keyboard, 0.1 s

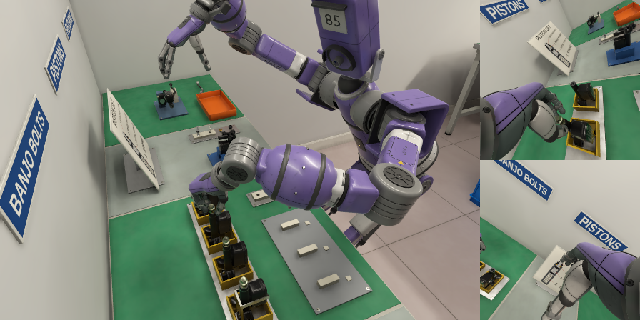R -159 309 844, 0 100 0, -94 0 -35, 96, tips 15 -12 123, 21 106 124, 4 106 125, -13 107 122. L -91 555 554, 1 100 0, 85 -1 -53, 19, tips 14 -31 124, 24 -68 126, 6 -63 125, -10 -41 59. Base. Camera 1491, -2 59 80, 100 4 0

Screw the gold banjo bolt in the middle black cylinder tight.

L> q10 z5 index 0 1 0 middle 0 2 1 ring 0 0 2
